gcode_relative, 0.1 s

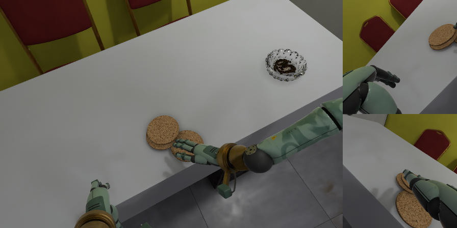R 395 -20 805, -7 32 -95, 97 22 1, 24, tips 47 87 62, 22 120 81, 4 128 87. L 387 196 887, 0 0 -100, -100 0 0, 81, tips 13 10 103, 18 -89 104, 3 -90 105. Camera 245 88 1420, 47 -18 -87, -46 -89 -6

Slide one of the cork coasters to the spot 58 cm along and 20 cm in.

T1 G91 G1 X-8.3 Y-1.4 Z-10.3 A0.0 B0.0 C0.0 S24.6
T2 G91 G1 X0.0 Y0.1 Z0.0
